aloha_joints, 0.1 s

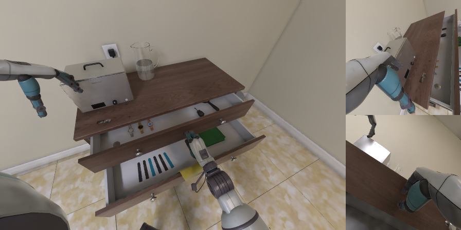R joints 32 27 -38 118 12 -1 6, 584 86 668, 61 61 -51, 36 36 86, 13, tips 22 33 153, 24 80 155, 9 54 93. L joints -1 52 71 137 79 -93 11, 406 543 934, 0 0 -100, -100 0 0, 119, tips 21 13 152, 30 -130 154, 6 -130 154. Torso joints 291. Camera 247 30 1237, 61 25 -75, 38 -93 0
[-0.011, 0.915, 1.232, 2.388, 1.374, -1.630, 0.185, 1.00, 0.021, 0.013, 0.152, 0.030, -0.130, 0.154, 0.006, -0.130, 0.154, 0.566, 0.472, -0.671, 2.053, 0.217, -0.009, 0.106, 0.11, 0.022, 0.033, 0.153, 0.024, 0.080, 0.155, 0.009, 0.054, 0.093, 0.291]

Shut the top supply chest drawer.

[-0.011, 0.914, 1.230, 2.385, 1.373, -1.628, 0.183, 1.00, 0.021, 0.013, 0.152, 0.030, -0.130, 0.154, 0.006, -0.130, 0.154, 0.609, 0.435, -0.689, 2.012, 0.215, -0.023, 0.104, 0.06, 0.022, 0.038, 0.153, 0.024, 0.076, 0.155, 0.009, 0.054, 0.093, 0.291]
